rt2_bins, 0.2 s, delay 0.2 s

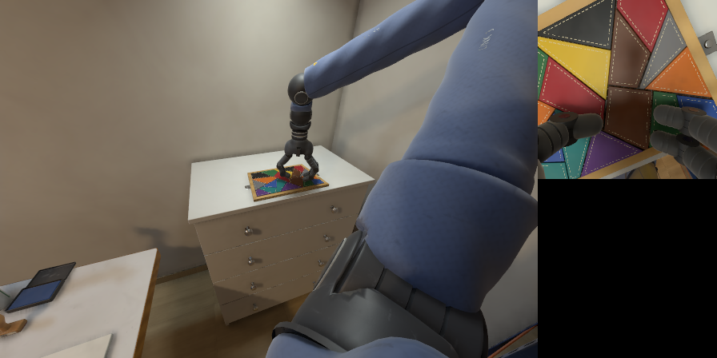R 431 -667 30, -2 -1 -100, -88 -48 2, 51, tips 0 -38 162, 15 37 163, -15 36 163. Base. Head -51 32. Camera 109 -78 433, 54 -66 -53, -78 -63 0

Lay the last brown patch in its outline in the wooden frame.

0 129 134 150 128 128 128 122 128 115 137 128 138 135 128 138 135 128 128 128 128 128
